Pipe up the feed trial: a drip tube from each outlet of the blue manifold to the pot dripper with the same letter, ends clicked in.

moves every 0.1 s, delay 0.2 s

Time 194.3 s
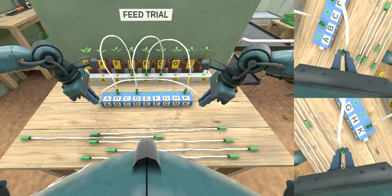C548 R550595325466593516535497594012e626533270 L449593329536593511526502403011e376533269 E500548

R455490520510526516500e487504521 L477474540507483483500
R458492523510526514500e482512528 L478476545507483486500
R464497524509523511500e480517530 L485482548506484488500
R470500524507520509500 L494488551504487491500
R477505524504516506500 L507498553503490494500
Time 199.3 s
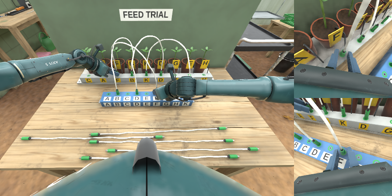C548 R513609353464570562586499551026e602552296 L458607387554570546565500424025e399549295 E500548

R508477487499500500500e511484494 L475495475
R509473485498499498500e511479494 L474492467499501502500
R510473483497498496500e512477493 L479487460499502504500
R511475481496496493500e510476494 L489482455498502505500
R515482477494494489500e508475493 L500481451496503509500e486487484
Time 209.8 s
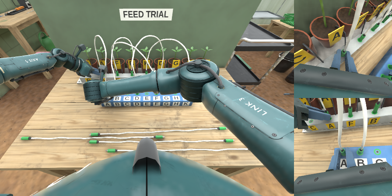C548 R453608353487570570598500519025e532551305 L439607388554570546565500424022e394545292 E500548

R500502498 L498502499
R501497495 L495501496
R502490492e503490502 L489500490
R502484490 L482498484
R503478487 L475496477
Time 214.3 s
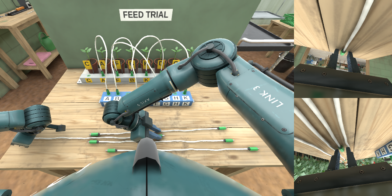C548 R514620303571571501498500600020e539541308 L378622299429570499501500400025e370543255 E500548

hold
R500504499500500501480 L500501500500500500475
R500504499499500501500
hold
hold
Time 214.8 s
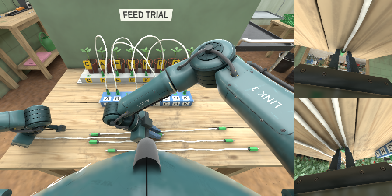C548 R514621303571570502498499600012e538541308 L378622298429570499501500400013e370543256 E500548

hold
hold
R499500498498500504500 L501497502500500496500
R497496499498500509500 L502493504500500491500
R494489503499501516500 L504486506501500485500
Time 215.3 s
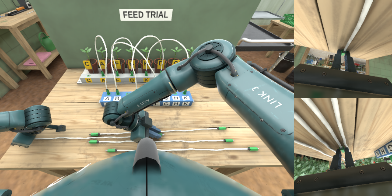C548 R514620303571571502498499600012e538541308 L378621299429571499501500400011e370543256 E500548

R492482508501502521500 L507481510501499479500
R489477514501504527500 L509477516501498473500
R487475519501505531500 L510475521501496470500
R484475522502507532500 L512475525502495468500
R482476522503510531500 L514476526504493468500
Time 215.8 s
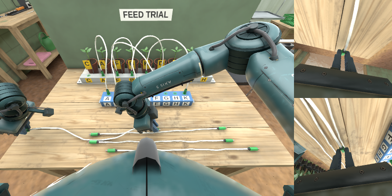C548 R509611308533594500503499600012e561532310 L382611306466594498505500400011e367541241 E500548

R480477521505513530500 L516477525505490470500
R479477519507516529500 L517478524505488471500
R478479517508519527500 L519478523506487473500
R477481517508521524500 L519479523507485475500
R477483517509523521500 L518479524508482478500
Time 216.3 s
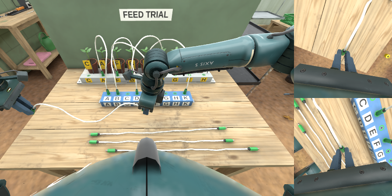C548 R498598319480597510531497595012e583532306 L391598319521598507525502403011e367540241 E500548

R479485517510525518500 L516478527508481481500
R480488516511528514500 L515478529509480484500
R481491516511530511500 L514477531509478486500
R482492517511530510500 L513478532509477488500
R483493518510530509500e467506509 L513479533508478489500
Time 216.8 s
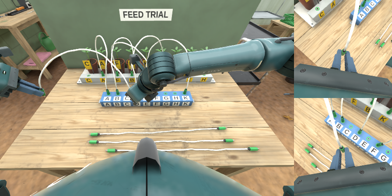C548 R487591328464583542573496569012e581534307 L399586335544583534559502419011e367540240 E500548

R486497519509527508500e464504507 L512484538507481491500
R489501519507523506500e468507505 L511491544506483494500e505493524
R493506522504518504500e475509503 L511500549504486496500e508490536
R495510523502514502500 L511505552502490498500e512488543
R497514522501509500500 L511515550501493499500e516493547
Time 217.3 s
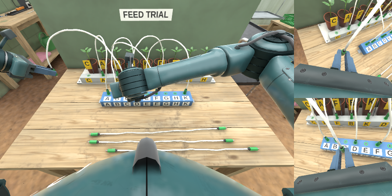C548 R480590339480571567596500529012e564538310 L406580357539571558583500444011e369537251 E500548

R497515520500506500500 L512523546501496500500
R497515518 L513529539500498501500
R497516516500501500500 L514531533500499501500
R498515514 L514531527
R498513511 L512527521
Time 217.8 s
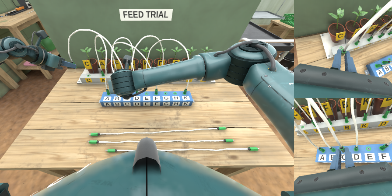C548 R478598349487571569598500518012e558543310 L413591380535571561587499451011e378537274 E500548

R498509507 L508520515
R499505504 L505512509
R500502502 L502506504
hold
hold
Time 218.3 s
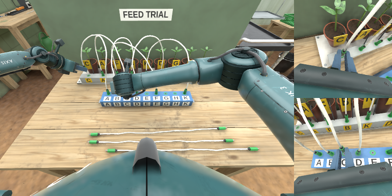C548 R477602353487571569598500518012e557546310 L417601387535570562587500451011e384541282 E500548

R500500500
L500500500
hold
R500501500 L501501500
R500503499 L501504500
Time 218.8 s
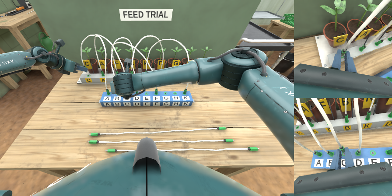C548 R477602353487571569598500518012e557546310 L417601388535571562587500451011e384541282 E500548

R499506499 L501507500
R499508499 L501509500
R500509499 L501510499
R500509499 L500511499
R500511500 L499512499499500501500
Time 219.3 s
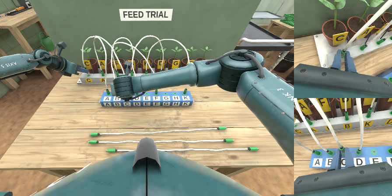C548 R477606353487571569598500518012e557548310 L418605387535571562587500451011e385543282 E500548

R500513500498500500500 L498515498497500502500
R500515500497500500500 L498520496496500502500
R501519500496500499500 L497526495494500503500
R501523499495500498500 L496532494493500503500
R501526499494500498500 L496535493492501503500
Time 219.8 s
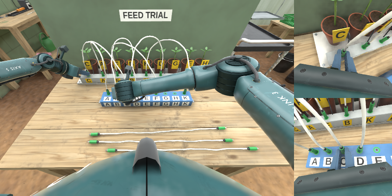C548 R476610353486571569598501519012e556551311 L417607388534570562587501451011e385545284 E500548

R501524499493500498500 L496533493492501503500
R501523499
R501522499494500498500 L496531493
R501518499495500498500 L497527494493501503500
R501513500496500498500 L498520496494501502500
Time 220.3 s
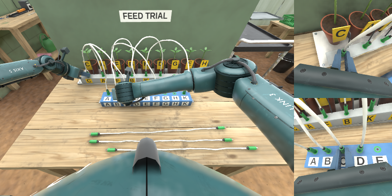C547 R476611354486571569598501519012e555552311 L417609389534570562587501452011e385546285 E500548

R501506500498500499500e500495501 L499511498496501500500
R501500501499500499500e500494501 L500504499498501500500e500496500
R500496501500500499500 L500499500500500500500
R500494501501500500500 L500496501500500499500
R500494501502500500500
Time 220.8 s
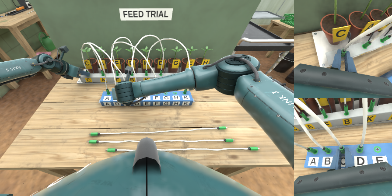C548 R477610352487571569598500519012e556550310 L418608387535570562587500451011e385544283 E500548

hold
hold
R500494501502500500514 L501496501501500500514
hold
L500498500501500500500
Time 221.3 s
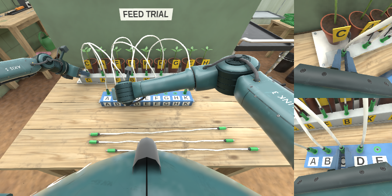C548 R477610352487571569598500519012e556550310 L418608387535571561587499451016e385544283 E500548

R501502498
R501501498 L499501498
R501497496 L498500494
R501491493 L494499488
R502485489 L489498480
